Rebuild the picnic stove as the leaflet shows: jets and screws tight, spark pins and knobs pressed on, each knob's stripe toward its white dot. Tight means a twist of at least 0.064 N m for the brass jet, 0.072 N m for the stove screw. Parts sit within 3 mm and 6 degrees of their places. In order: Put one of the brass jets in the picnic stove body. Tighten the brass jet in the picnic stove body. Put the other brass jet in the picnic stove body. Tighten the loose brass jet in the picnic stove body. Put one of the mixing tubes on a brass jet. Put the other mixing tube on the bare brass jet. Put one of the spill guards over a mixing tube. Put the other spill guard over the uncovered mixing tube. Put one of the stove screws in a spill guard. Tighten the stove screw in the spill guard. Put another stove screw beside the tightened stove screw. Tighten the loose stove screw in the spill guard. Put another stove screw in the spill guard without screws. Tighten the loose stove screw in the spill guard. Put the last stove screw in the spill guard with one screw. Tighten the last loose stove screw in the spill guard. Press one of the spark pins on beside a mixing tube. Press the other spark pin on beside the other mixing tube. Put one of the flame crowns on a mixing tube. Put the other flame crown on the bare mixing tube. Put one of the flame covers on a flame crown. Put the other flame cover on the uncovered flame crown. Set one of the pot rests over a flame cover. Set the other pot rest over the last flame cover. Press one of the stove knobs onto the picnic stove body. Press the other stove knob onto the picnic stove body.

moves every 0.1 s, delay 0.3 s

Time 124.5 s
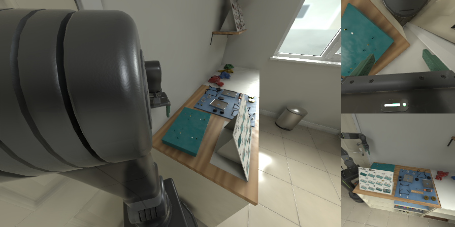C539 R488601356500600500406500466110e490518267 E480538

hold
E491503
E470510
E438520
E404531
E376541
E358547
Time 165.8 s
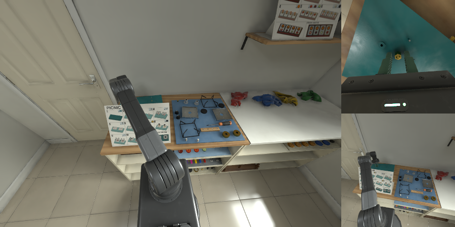C547 R412683451500600500569500572025e444591370 E494546

R500499499500457501500
R500498499500444500500
R500499499501441500500
R501499499501441500500
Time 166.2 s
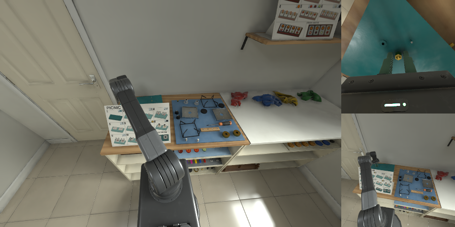C547 R411683451500600500553500585023e444591370 E494546

R502499499500441500500
R501499499500441500500
R501499499500441500500
R501498499500441500500
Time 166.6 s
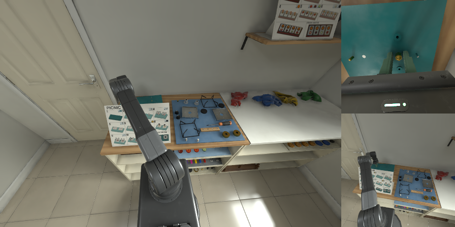C547 R411683451500600501470499595023e444590370 E494546

R501498499500441500500
R501499499501441500500
R501499499501441500500
R501499499501441499500
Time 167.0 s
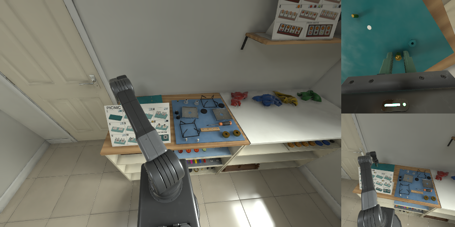C547 R411683451499600500408500538023e445591370 E494546

R501499499500441499500
R501499499500441500500
R501499499500441500500
R501499499500441500500
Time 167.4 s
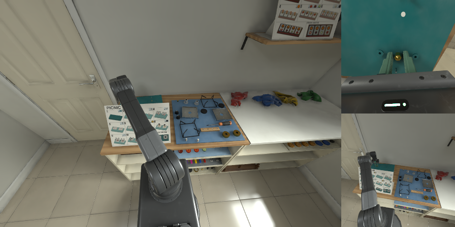C547 R411683451500600501411500454023e444590370 E494546

R501499499500441500500
R501499499501441500500
R501499499501441500500
R501498499501441500500
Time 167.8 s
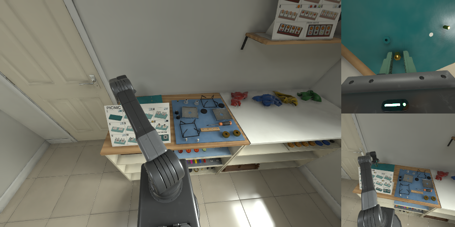C547 R411683451500600500479500402023e444591370 E494546

R501499499500441500500
R501499499500441500500
R501499499501442500486
R501498499501460500500
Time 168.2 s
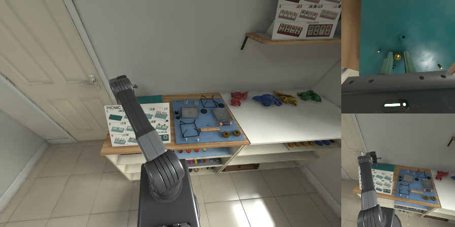C547 R411683451500600500561501421023e444591370 E494546

hold
R501499500500497500500
hold
hold
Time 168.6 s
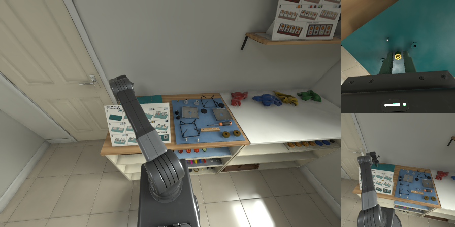C547 R411683451500600500597500475023e444590370 E494546

R501499500500502500500
R501499500500520500500
R501500500500543500500
R501500499500556500500
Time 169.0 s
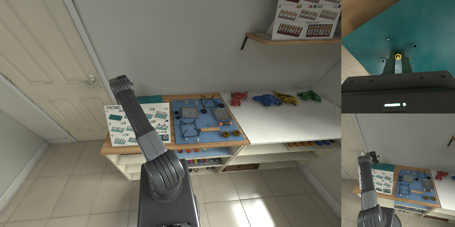C547 R411683451500600500597500477013e444591370 E494546

R501499499500560500500
R502500499500560500500
R502500499500559500500
R502500499500559500500
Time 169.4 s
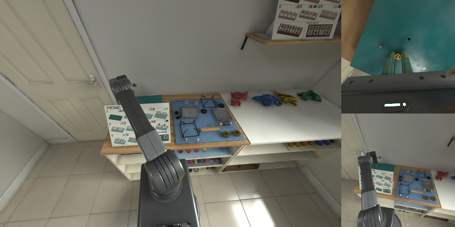C547 R411683451500600500574500433013e444591370 E494546

R502500498500559501500
R502500498500559501500
R502499498499559500500
R502499497499559500500
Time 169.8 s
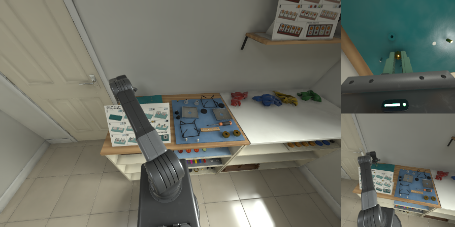C547 R411683451500600500495500400013e444591370 E494546

R502499497499559500500
R502500497499559501500
R502500497499559501500
R501500497499559500500
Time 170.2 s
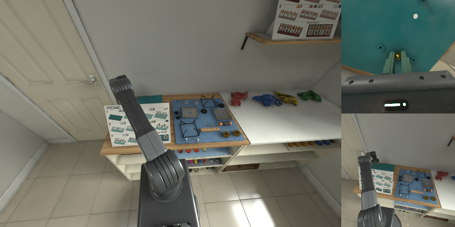C547 R411683451500600501414500448013e444591370 E494546

R501500496499559500500
R500500496499559501500
R500499497499559501500
R500499497499559501500
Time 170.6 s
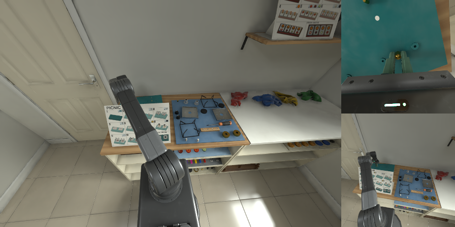C547 R411683451500600501405500532013e444591370 E494546

R500499497500559501500
R500499497500559501500
R499499498500559501500
R499499498499559501500
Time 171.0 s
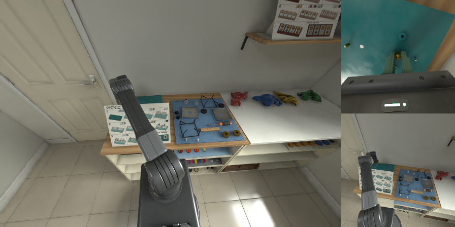C547 R412683451500600501454500589013e444591370 E494546

R499499498500558501500
R499499499500540501500
R499499499500516501500
hold
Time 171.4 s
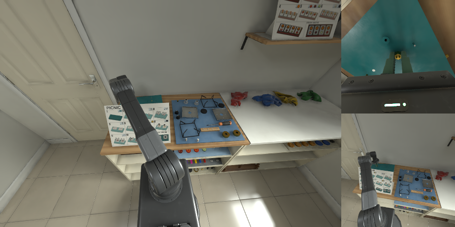C547 R412683451500600500548500588013e444591370 E494546

hold
R499499499500500501514
R499499499500500501510
hold
hold
